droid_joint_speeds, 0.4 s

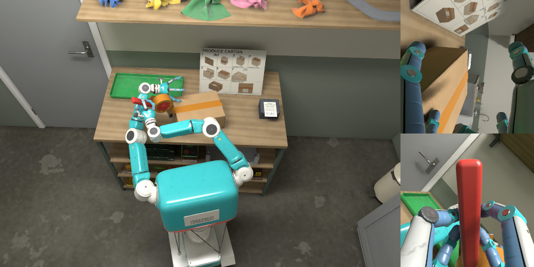R joints 151 10 -85 71 -135 80 5, 498 201 298, 98 17 6, 17 -99 1, 28, tips 0 -17 121, 23 0 122, 0 24 122, -17 0 122. L joints 106 27 -37 36 -52 75 -11, 641 -22 190, -1 -97 -25, 72 -18 67, 126, tips 0 72 124, 73 0 123, 0 -68 125, -73 0 123. Torso joints 191. Base. Camera -605 119 1642, 53 -11 -84, -21 -98 0

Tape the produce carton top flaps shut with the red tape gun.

[-0.01, 0.16, -0.05, 0.37, -0.04, 0.00, -0.05, 0.90, 0.000, 0.000, 0.000, 0.000, 0.000, 0.000, 0.000, 0.000, 0.000, 0.000, 0.000, 0.000, 0.00, 0.00, 0.00, 0.00, 0.00, 0.00, 0.00, 0.00, 0.000, 0.000, 0.000, 0.000, 0.000, 0.000, 0.000, -0.010, -0.006, 0.000, 0.000, 0.000, 0.000, 0.000, 0.000, 0.000]
